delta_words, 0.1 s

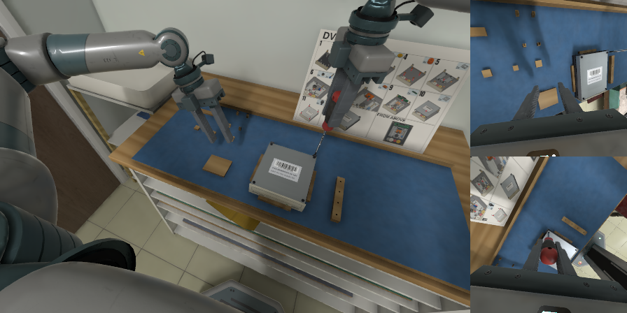R 224 307 379, 2 100 -1, 1 -1 -100, 31. L -43 430 430, 37 92 -16, 84 -40 -38, 50. Camera 509, 0 77 64, 100 0 0

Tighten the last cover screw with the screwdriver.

R right 1 near 2 ccw 39 close 9 L right 0
